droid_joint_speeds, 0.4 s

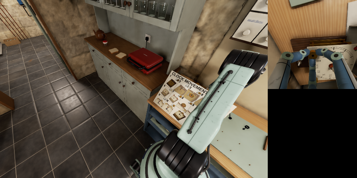R joints 87 54 67 9 60 -140, 14 -639 917, 1 1 -100, 66 75 1, 18, tips 0 -16 146, 15 10 146, -15 9 147. Torso joints 281. Base. Camera 33 160 1529, 51 -42 -75, -64 -77 0

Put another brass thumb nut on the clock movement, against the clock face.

[0.00, 0.02, -0.04, 0.00, 0.02, 0.01, 0.98, 0.000, 0.000, 0.000, 0.000, 0.000, 0.000, 0.000, 0.000, 0.000, 0.000, 0.000, 0.000, 0.000]
